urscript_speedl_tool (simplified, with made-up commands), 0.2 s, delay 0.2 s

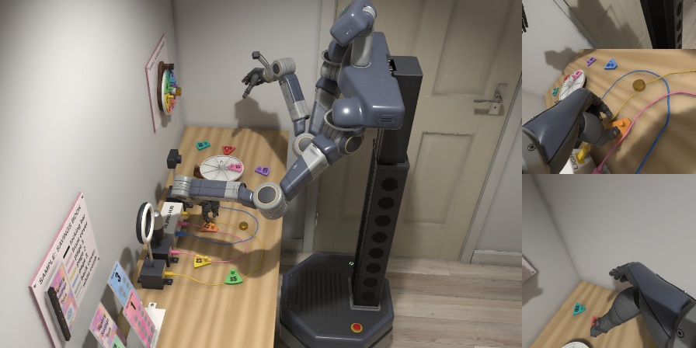R -57 1044 1890, -64 77 -1, -1 0 100, 96, tips 15 -12 123, 21 106 124, 4 106 125, -13 107 122, -28 104 102. L -170 1290 1396, 0 100 0, -53 0 -85, 11, tips 15 -29 125, 15 -66 126, 6 -43 74, -10 -40 66, -21 -39 59. Base. Camera 2148, 0 62 79, 100 -1 0

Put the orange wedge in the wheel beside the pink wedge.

right: speedl(in_tool([0.000, 0.000, 0.000, 0.00, 0.00, 0.00]), a=5)
right: rq_move(0)
right: set_thumb([0.000, 0.000, 0.000])
right: set_index([0.000, 0.000, 0.000])
right: set_middle([0.000, 0.000, 0.000])
right: set_ring([0.000, 0.000, 0.000])
right: set_little([0.000, 0.000, 0.000])
left: speedl(in_tool([-0.001, 0.000, 0.034, 0.00, 0.02, -0.02]), a=5)
left: rq_move(225)
left: set_thumb([0.000, 0.000, 0.000])
left: set_index([0.000, 0.000, 0.000])
left: set_middle([0.000, 0.000, 0.000])
left: set_ring([0.000, 0.000, 0.000])
left: set_little([0.000, 0.000, 0.000])
set_base([0.000, 0.000, 0.00])
